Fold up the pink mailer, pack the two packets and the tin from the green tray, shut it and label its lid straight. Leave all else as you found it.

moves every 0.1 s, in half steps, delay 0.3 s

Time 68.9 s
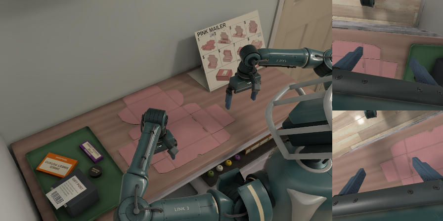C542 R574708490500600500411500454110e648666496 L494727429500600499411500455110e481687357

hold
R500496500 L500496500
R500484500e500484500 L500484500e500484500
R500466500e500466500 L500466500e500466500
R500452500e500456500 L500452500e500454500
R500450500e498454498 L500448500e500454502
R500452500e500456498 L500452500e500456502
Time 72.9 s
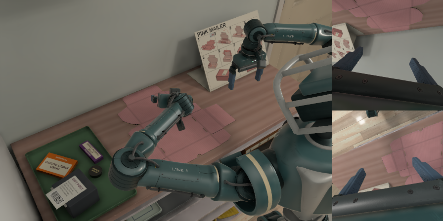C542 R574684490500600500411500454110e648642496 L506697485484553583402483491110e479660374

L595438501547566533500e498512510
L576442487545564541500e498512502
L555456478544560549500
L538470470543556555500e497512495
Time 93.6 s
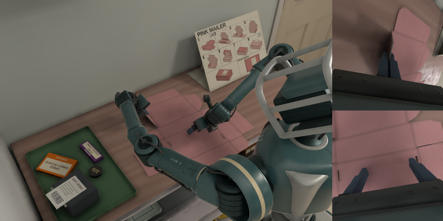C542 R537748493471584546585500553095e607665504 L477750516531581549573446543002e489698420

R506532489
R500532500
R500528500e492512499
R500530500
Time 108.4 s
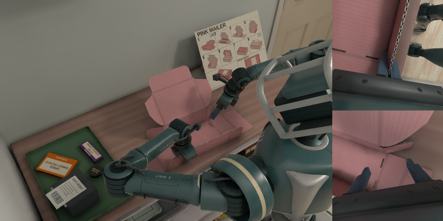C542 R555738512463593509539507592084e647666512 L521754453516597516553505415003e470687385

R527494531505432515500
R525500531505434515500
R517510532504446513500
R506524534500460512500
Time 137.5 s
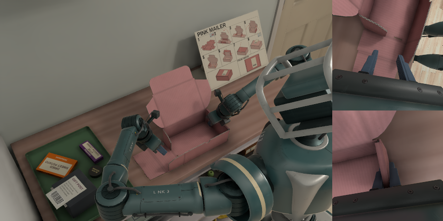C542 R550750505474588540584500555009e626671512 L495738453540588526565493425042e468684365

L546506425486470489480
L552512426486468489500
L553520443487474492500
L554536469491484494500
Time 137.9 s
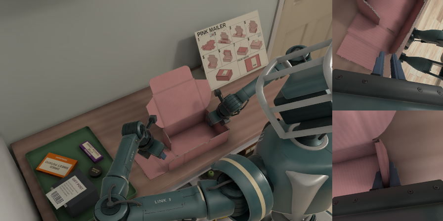C542 R550750505474588539583500555009e626671512 L499735441539588526578483440015e470682352

L547546497494494497500
L535548519496496497500
L518542536496494497500
L487522550494490497500
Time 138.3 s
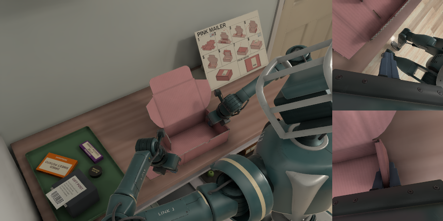C542 R550750505474588539583500555009e626671512 L511739428539588526587474458000e474683342

L463506558492484497500e488498553
L454500563491478494500
L460500564489476492500
L475500569489474492500
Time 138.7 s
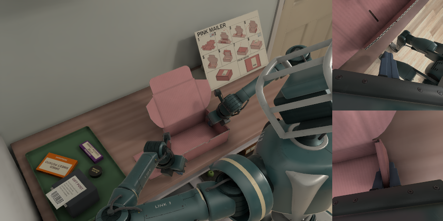C542 R550750505474588540583500555009e626671512 L514747435540588525588471463000e471686351

L494500574489472494500
L520500569489474494500
L542500559487472494500
L558500539487472492500
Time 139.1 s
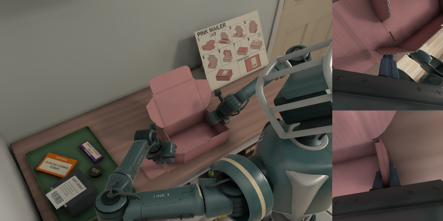C542 R550750505474588540584500555009e626671512 L506747448540588525591463482000e469686363

L565502522489474492500
L554502506491480494500
L531500496492484497500
L496496491494488499500e498486491
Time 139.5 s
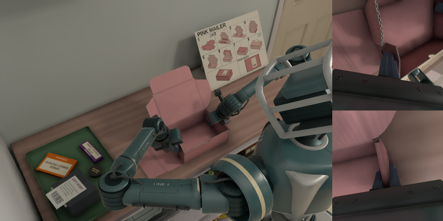C542 R550750505474588540584500555009e626671512 L514747460540588525591458504000e469687377

L462492487492488501500
L432486481489486504500
L417484477489484506500
L407486477490482510500
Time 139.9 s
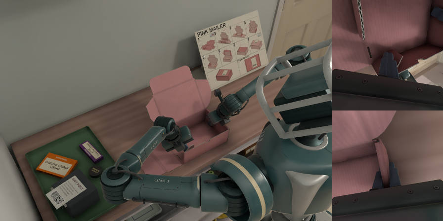C542 R550750505474588539584500555009e626671512 L521746460538589526588457518000e469685379

L404492480494480519500
L389502482503474537500
L377510483513472551500
L375512483516472558500
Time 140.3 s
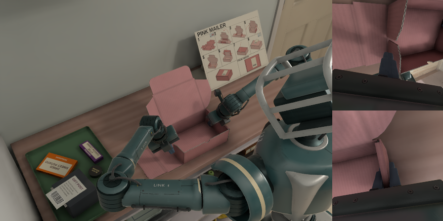C542 R550750505474588540583500555009e626671512 L504743455531592523587462532000e468682371

L389520486515476552500
L422536492510484536500e501504482
L456542494504492521500
L482524499
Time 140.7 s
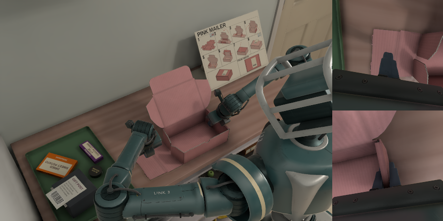C542 R550750505474588540583500555009e626671512 L479744450494595531587490548000e469681361

hold
hold
L500502502
hold
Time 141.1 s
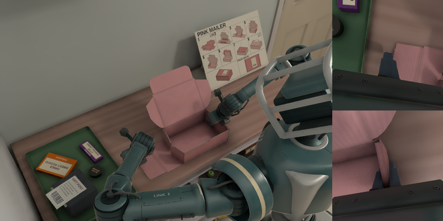C542 R550750505474588540583500555009e626671512 L468750448474590534584503554000e469682358

hold
L502500502
L502500502500498500500
L500500502
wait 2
L500514502
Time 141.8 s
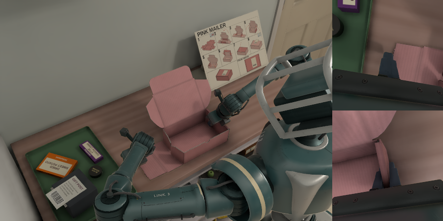C542 R550750505474588540583500555009e626671512 L469750448474590534584503555000e469682359

L500526502
L498530502
L498524502
L500514502
hold
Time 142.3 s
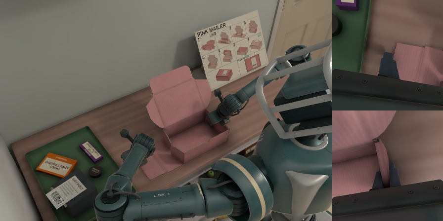C542 R550750505474588540583500555009e626671512 L469753448474590534584503555000e469683359

hold
L506508499
L513508498
L519510497498498498500
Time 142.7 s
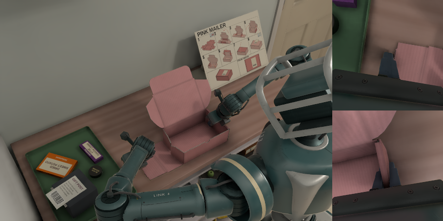C542 R550750505474588539583500555009e626671512 L468755448474590534584504555000e469684359

L521510498
L518506499
L514498501499500496500
L510488502501500494500
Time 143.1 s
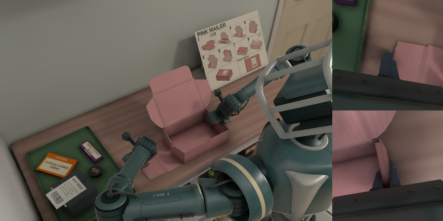C542 R550750505474588540583500555009e626671512 L470755448472590534583504556000e469684360

L508478503504500489500
L511472506510500481500
L516468511515502474500
L522466514520502469500
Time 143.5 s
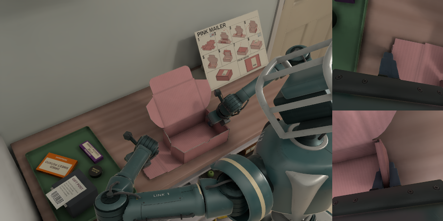C542 R550750505474588540583500555009e626671512 L472753448474590535583502556000e469684359

L525466517520502467500
L531474520520502469500
L534484523517502473500
L540502526515502476500
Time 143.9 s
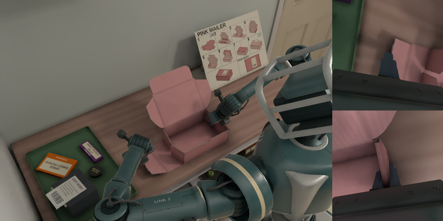C542 R550750505474588540583500555009e626671512 L474746449490589545581481555000e470683353

L544522528510502481500
L542544526505500485500
L534566523501502486500e493512527
L515548519503500492500
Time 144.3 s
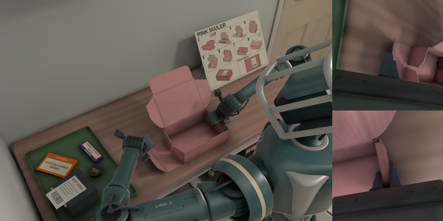C542 R550750505474588540583500555009e626671512 L479741453504582557576461551000e471683349

L507530507503500496500
L505506505
L511482506500500498500
L515466509
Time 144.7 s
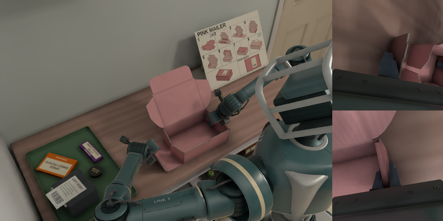C542 R550750505474588540584500555009e626671512 L485751457511580559574454550000e470685354

L518460511498500500513
L520460512497502504500
L522460514495502507524
L524464515494500509500
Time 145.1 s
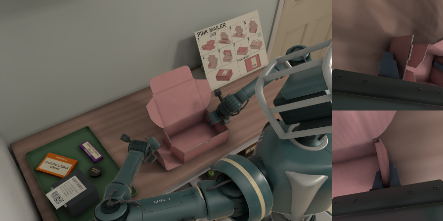C542 R550750505474588540583500555009e626671512 L486747457511580559573453550000e470685354

L524466515492500513515
L526470515489500514500
L527472517489502514509
L531478518492502513500
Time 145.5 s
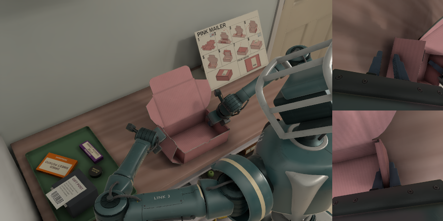C542 R550750505474588540583500555009e626671512 L490739460506583556576460552030e469682357

L533484520492500513507
L534494523492500513500
L532500524492500511500e505486562
L529508522492500511500e506486556
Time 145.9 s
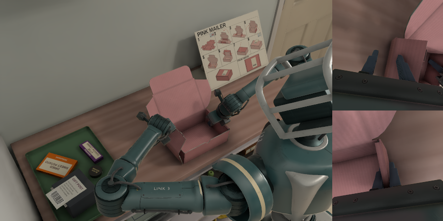C542 R550750505474588540583500555009e626671512 L496733464498587550579471554048e468680367

L523514517494500511500
L514510511497500508500
L505506505498500502500
hold
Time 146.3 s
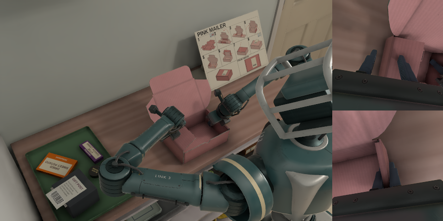C542 R550750505474588540583500555009e626671512 L502734468490589545581482555050e469677380

L500504502
L500506502
L503512505495500505500
L505520507492500511500
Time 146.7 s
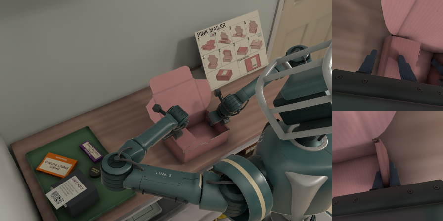C542 R550750505474588540583500555009e626671512 L504734469488589544582484556050e469676384

L504528509494500513500
L502532509494500511500
L499532508496500511500
L495532507498500512500
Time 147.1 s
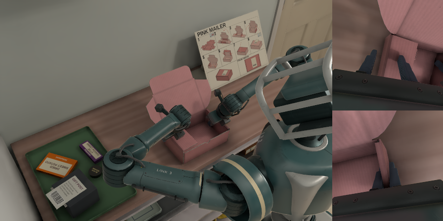C542 R550750505474588540583500555009e626671512 L504736470483590541582490556050e470676387

L493532507498500510500
L493532507501500508495
L491532504
L489526504503498505485
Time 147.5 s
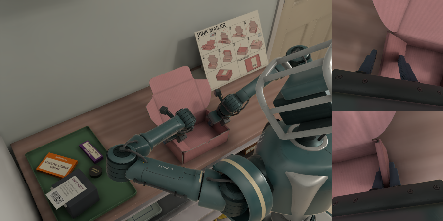C542 R550750505474588539583500555009e626671512 L505742471476589539583497555050e471678392

L491520504504498503500
L493512505502500502483
L493510505502500502500
L489510504
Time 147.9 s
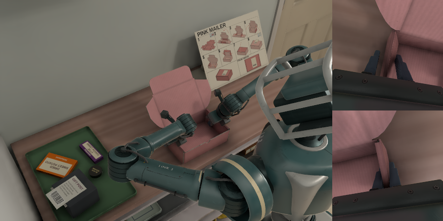C542 R550750505474588539583500555009e626671512 L504747472473587541583500556033e472681394

L487510502
hold
hold
hold
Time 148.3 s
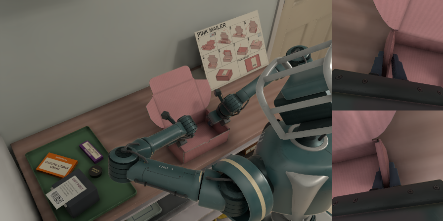C542 R550750505474588539583500555009e626671512 L504748473473586543583499555020e472682394

hold
hold
hold
hold
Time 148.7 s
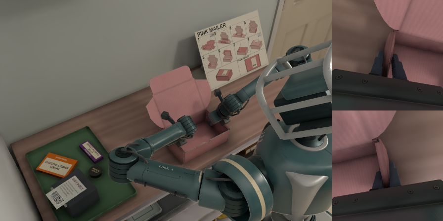C542 R550750505474588539583500555009e626671512 L504748473473586543583499555020e472682394

hold
hold
hold
hold
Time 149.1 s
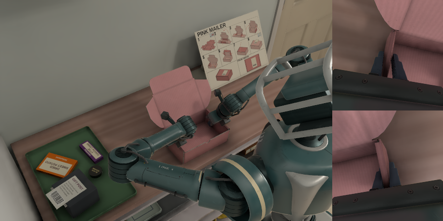C542 R550750505474588539583500555009e626671512 L504748473473586542583499555020e472682394

hold
L490506500500498502496
L488506500
L486508497498498502496
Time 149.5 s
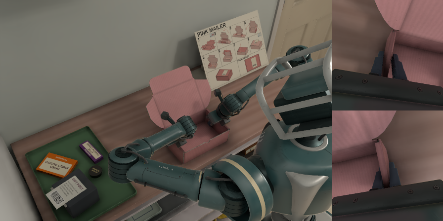C542 R550750505474588539583500555009e626671512 L504749473473586542583499555020e472682394

L484508497
L484508497498498502496
hold
L486506497498498502497
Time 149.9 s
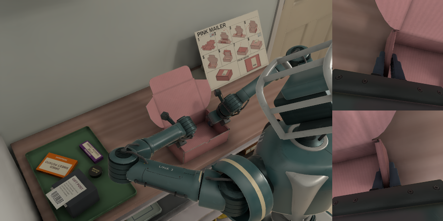C542 R550750505474588539583500555009e626671512 L504749473473586543583499555015e472683394

hold
L488506498497498504497
hold
L488506498500496502497
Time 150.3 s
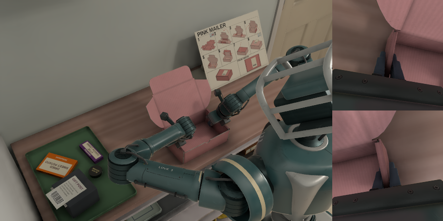C542 R550750505474588539583500555009e626671512 L503749472474587543584498555012e472683393

hold
L488504498498498502500
hold
hold
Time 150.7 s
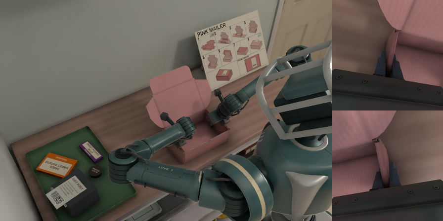C542 R550750505474588539583500555009e626671512 L503749472473586543583499556010e472683393

L490504500500498500497
hold
hold
L490504500
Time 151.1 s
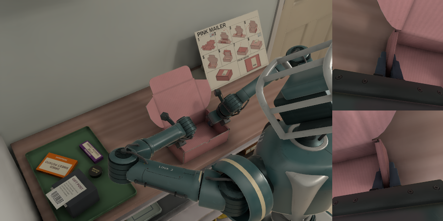C542 R550750505474588539583500555009e626671512 L503749472472586542583500555009e472683394

hold
hold
L490510500e499494496
L490516500e499498496
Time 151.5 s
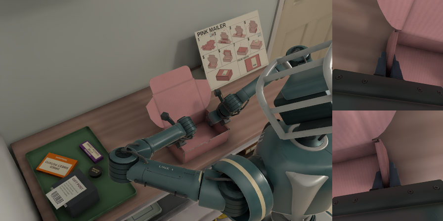C542 R550750505474588539583500555009e626671512 L503749472472586542583500556008e472683394

L490524500e499508496
L490532500e499520494
L490538500e499524494
L490546500e500520498
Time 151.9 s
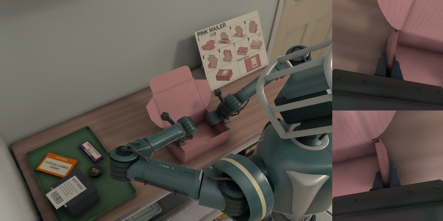C542 R550750505474588539583500555009e626671512 L503749472472586542583500556008e472682394

L490554500
L490560500
hold
L492558499
